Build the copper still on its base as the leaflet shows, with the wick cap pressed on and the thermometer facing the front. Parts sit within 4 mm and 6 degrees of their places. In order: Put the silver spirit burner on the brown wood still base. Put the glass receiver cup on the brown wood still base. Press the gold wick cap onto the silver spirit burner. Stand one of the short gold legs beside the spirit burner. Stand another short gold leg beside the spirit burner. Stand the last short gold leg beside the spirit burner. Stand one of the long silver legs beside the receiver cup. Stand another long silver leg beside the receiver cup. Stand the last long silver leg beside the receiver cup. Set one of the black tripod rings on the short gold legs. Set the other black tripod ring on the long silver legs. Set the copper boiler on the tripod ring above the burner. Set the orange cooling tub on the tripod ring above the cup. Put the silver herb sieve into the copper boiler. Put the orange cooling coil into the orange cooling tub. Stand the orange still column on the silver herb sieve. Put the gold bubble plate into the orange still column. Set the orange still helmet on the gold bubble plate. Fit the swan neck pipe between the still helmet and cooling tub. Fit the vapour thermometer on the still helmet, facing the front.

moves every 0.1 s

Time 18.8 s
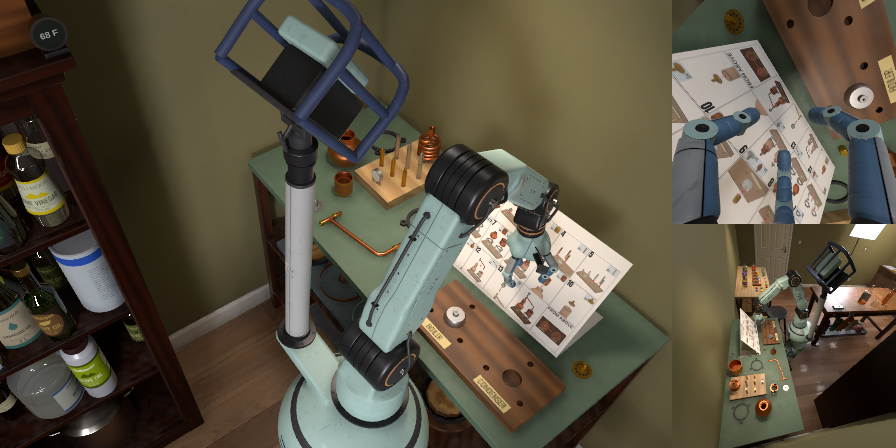C549 R615777457515599492411516542063t500460646i535520646m465520647e554662416

B500502500
B500505500
B500508500
B500511500
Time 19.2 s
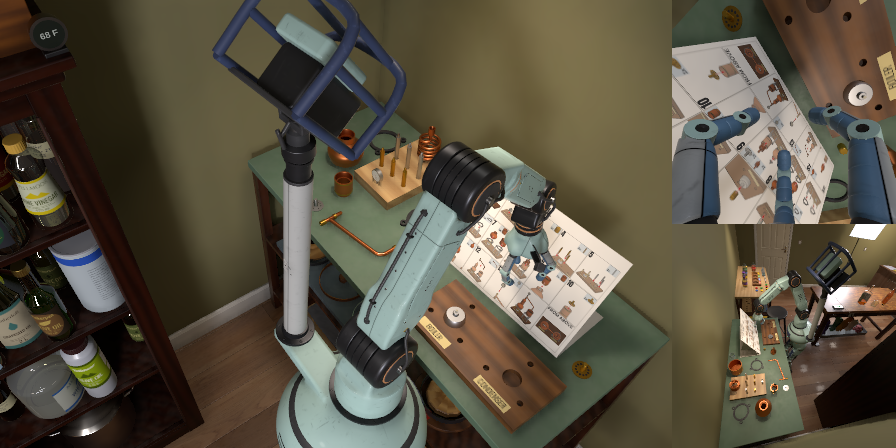C549 R613777458515599492411516542063t500460646i535520646m465520647e552662417

B499515500
B499518500
B500521500
B500524500
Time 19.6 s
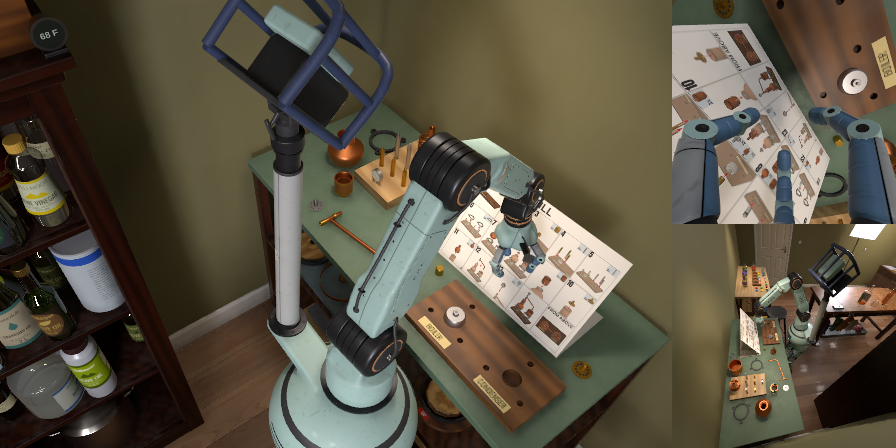C549 R608777465515599493411516542063t500460646i535520646m465520647e548662423

B500526500
B500529500
B500531500
B499533500
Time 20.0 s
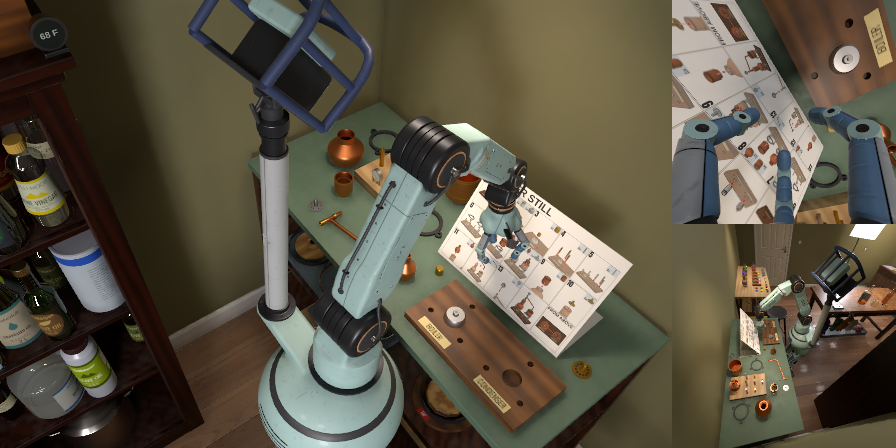C549 R601777476515599492411516542063t500460646i535520646m465520647e541662433

B499534500
B499536500
B500538500
B500539500
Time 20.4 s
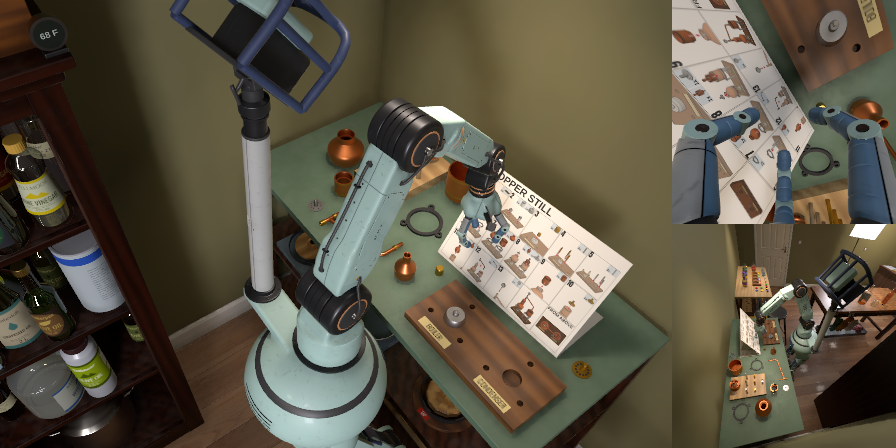C549 R593777487515599493411516542063t500460646i535520646m465520647e531662446

B500539500
B499539500
R500500499 B499539500
B499538500
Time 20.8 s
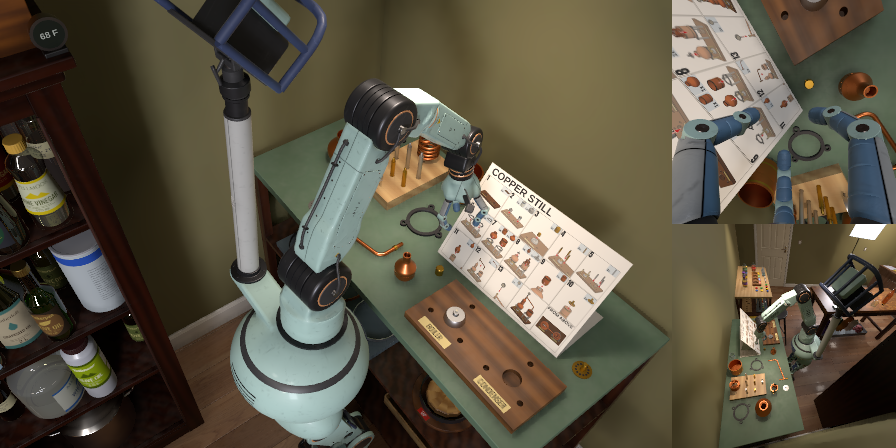C549 R581777502515599492411517542063t500460646i535520646m465520647e521662460

B500538500
B500537500
B500536500
B499535500
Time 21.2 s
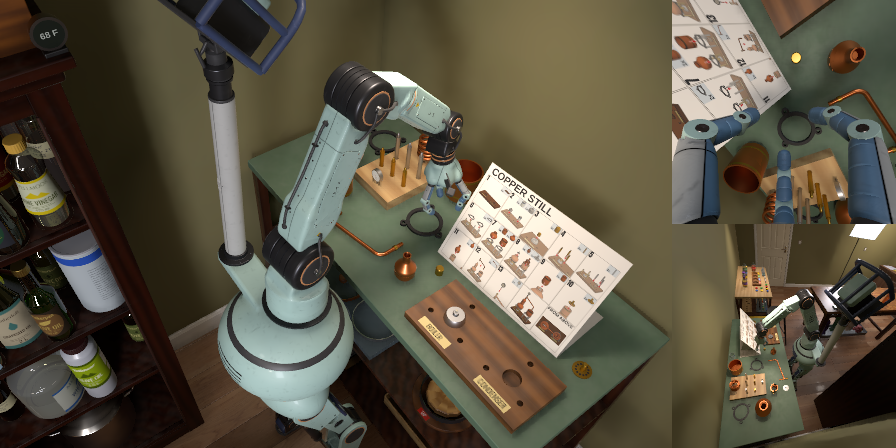C549 R572777515515599492411516542063t500460646i535520646m465520647e512662473

B499533500
B500530500
B500528500
B500526500
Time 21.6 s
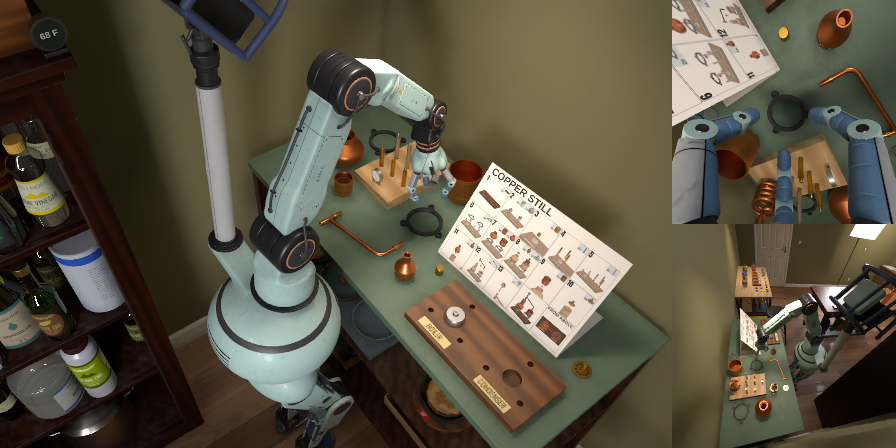C549 R565777525515599492411517542063t500460646i535520646m465520647e504662484

B500524500
B500521500
B499518500
B499515500
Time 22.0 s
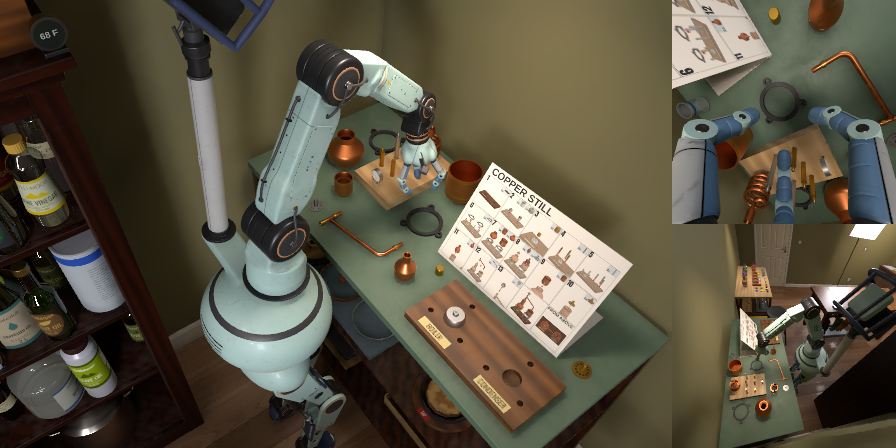C549 R559777533515599492411517542063t500460646i535520646m465520647e498662491

B500511500
B500508500
B500505500
hold
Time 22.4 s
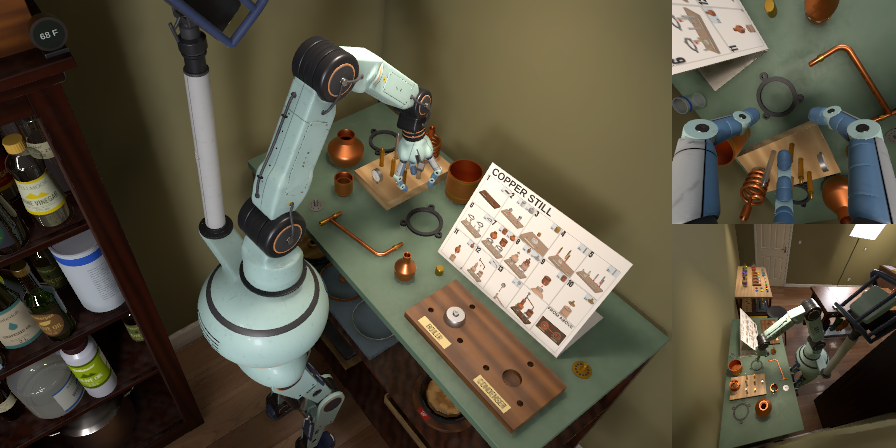C549 R557777536515599492411517542063t500460646i535520646m465520647e496662495

hold
hold
hold
hold
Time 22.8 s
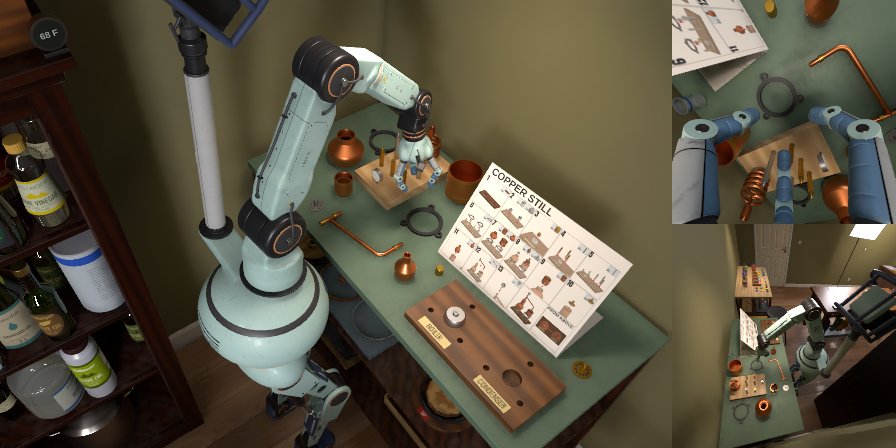C549 R558777535515599492411516542063t500460646i535520646m465520647e496662494

R511504497
R523507493
R533498495
R538483500
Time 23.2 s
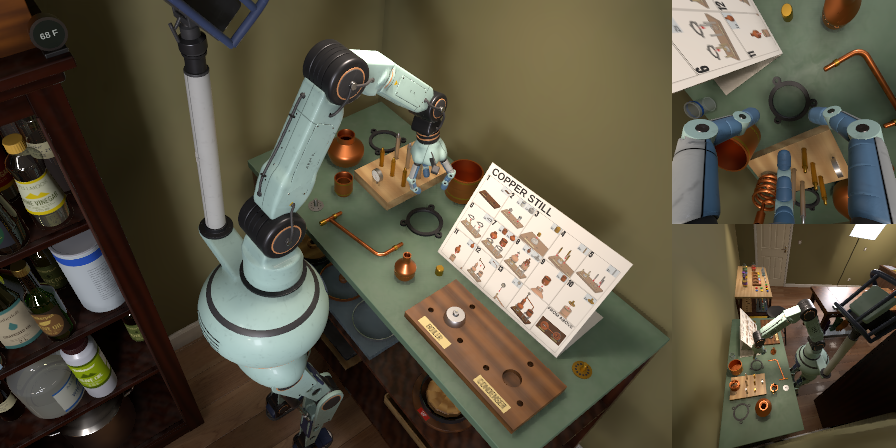C549 R568776534514599492411516542063t500460646i535520646m465520647e501664496

R535469506
R530461511
R531462516
R536470520
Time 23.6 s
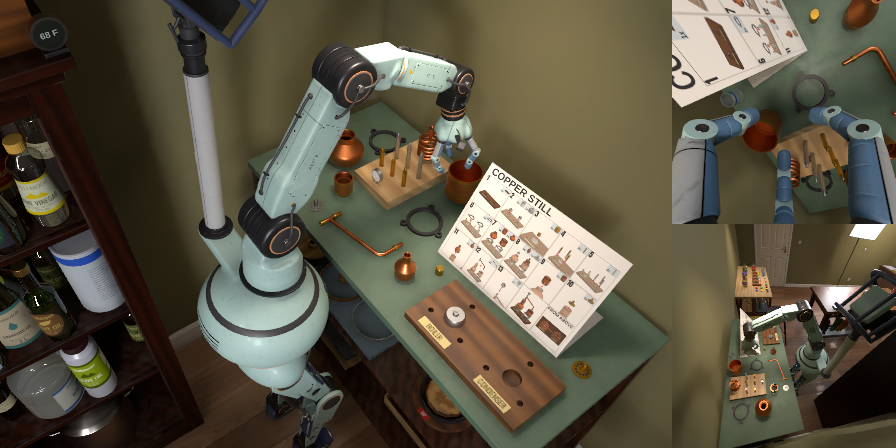C549 R583761539515599492411516542064t500460646i535520646m465520647e506667497

R542487523
R545504524
R544519523
R542528520
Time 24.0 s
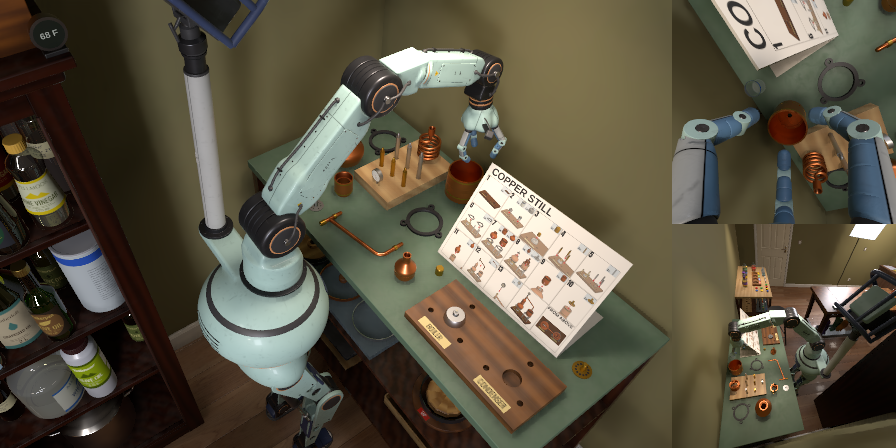C549 R599762548514599492411516542064t500460646i535520646m465520647e520680506

R539535515
R536541509
R532545503
R528546498
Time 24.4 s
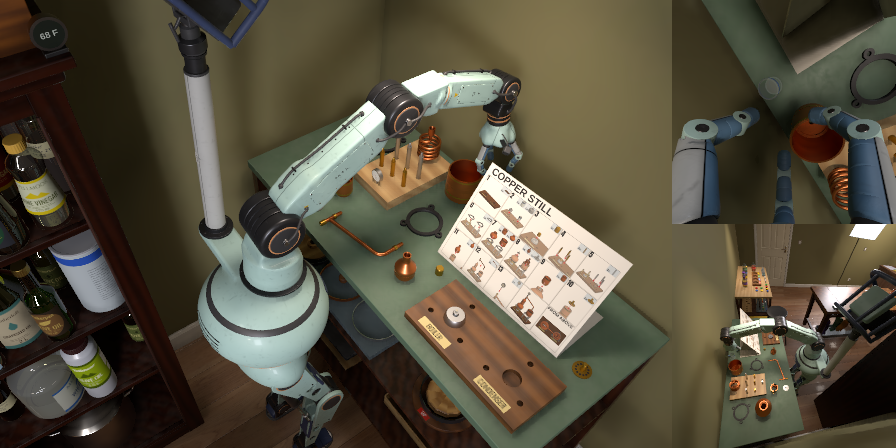C549 R615778552514599492411516542064t500460646i535520646m465520647e534699512

R522543493
R517539491
R513531492
R509524493
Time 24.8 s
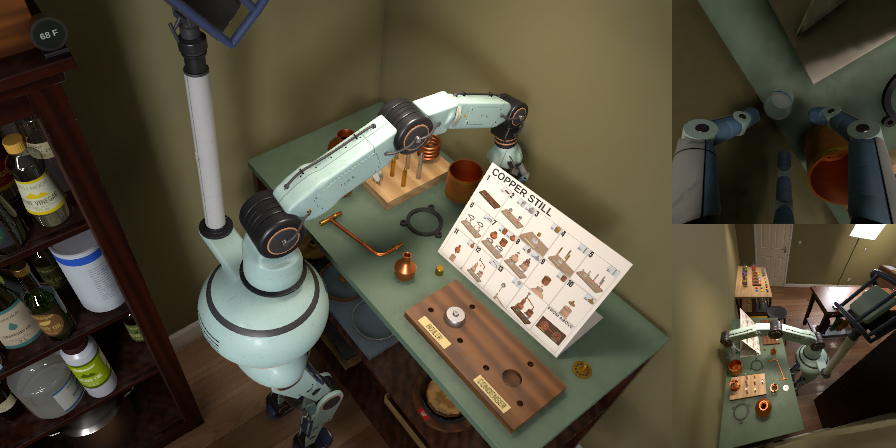C549 R623796549514599492411516542064t500460646i535520646m465520647e540711512

R504513496
hold
hold
hold
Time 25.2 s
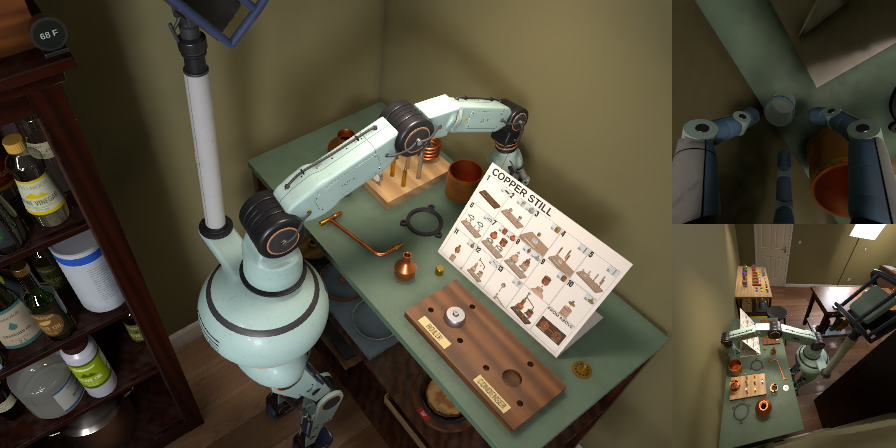C549 R624798548515599492411517542064t500460646i535520646m465520647e541713512

R505512497
R510523494
R509526495
R504522497
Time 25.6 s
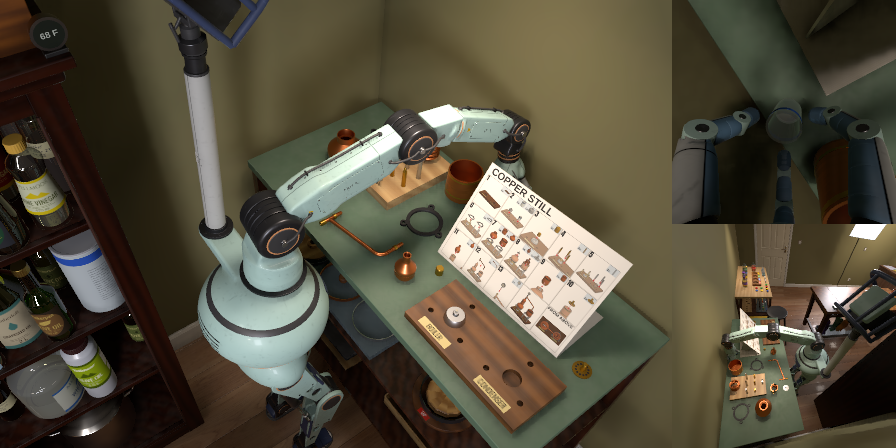C549 R627807546514599492411516542064t500460646i535520646m465520647e544719512

R500513499
R500505500
hold
hold
Rt500505500i496498500m505497500
